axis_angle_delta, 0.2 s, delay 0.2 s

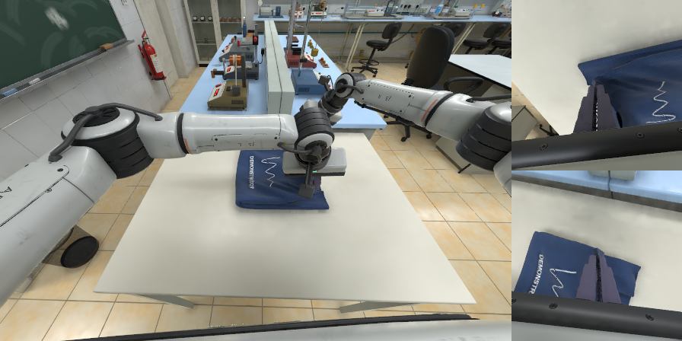R 703 -203 918, 37 30 -88, 12 -95 -28, 5. L 445 -193 927, 24 -32 -92, 24 93 -27, 3. Base. Head -3 48. Camera 149 -4 1332, 67 -4 -74, -5 -100 0

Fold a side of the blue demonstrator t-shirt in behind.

right position: -0.2 -2.8 -2.5; rotation: 0.58 0.30 0.75 1.4; gripper: 0.3
left position: -0.2 -2.8 -2.8; rotation: -0.91 0.07 -0.40 2.3; gripper: 0.3
base: 0.0 0.0 0.0
